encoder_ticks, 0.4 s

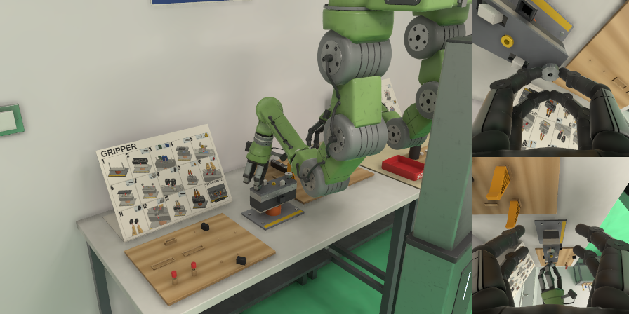R joints 21 -22 50 86 138 161 -72, 416 -205 190, 6 45 -89, -99 13 0, 72, tips 19 -44 146, 18 44 146, -18 44 146, -18 -44 146. L joints -21 -10 33 90 122 132 85, 469 94 142, 18 10 -98, -44 90 1, 19, tips 19 17 147, 18 -18 147, -18 -6 142, -18 6 142. Torso joints 824. Base. Camera -383 977 762, 67 -63 -40, -69 -72 -2
2282,1801,2614,3029,3619,3882,1231,72,19,-44,146,18,44,146,-18,44,146,-18,-44,146,1815,1934,2425,3069,3440,3553,3016,19,19,17,147,18,-18,147,-18,-6,142,-18,6,142,824,0,0,2048

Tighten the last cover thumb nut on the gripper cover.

2282,1801,2614,3029,3618,3883,1230,72,19,-43,146,18,44,146,-18,43,146,-18,-43,146,1872,1888,2467,3068,3624,3473,2427,4,19,2,141,18,3,138,-18,2,139,-18,-2,139,824,0,0,2048
